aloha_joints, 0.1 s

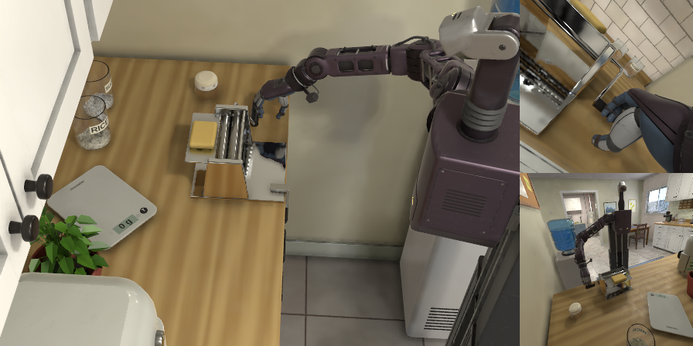R joints 22 64 -35 76 81 -32 -19, 507 -415 44, 10 2 -99, 97 21 11, 32, tips 12 16 104, 18 62 105, 3 59 105, -10 63 102, -23 65 92. Torso joints 828. Camera 172 954 1335, 17 -66 -73, -96 -27 2
[0.385, 1.109, -0.617, 1.324, 1.420, -0.566, -0.328, 0.39, 0.012, 0.016, 0.104, 0.018, 0.062, 0.105, 0.003, 0.059, 0.105, -0.010, 0.063, 0.102, -0.023, 0.065, 0.092, 0.828]

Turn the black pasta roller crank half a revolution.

[0.470, 1.006, -0.635, 1.195, 1.404, -0.598, -0.398, 0.44, 0.013, 0.016, 0.104, 0.018, 0.062, 0.105, 0.003, 0.066, 0.106, -0.010, 0.064, 0.102, -0.023, 0.066, 0.092, 0.828]
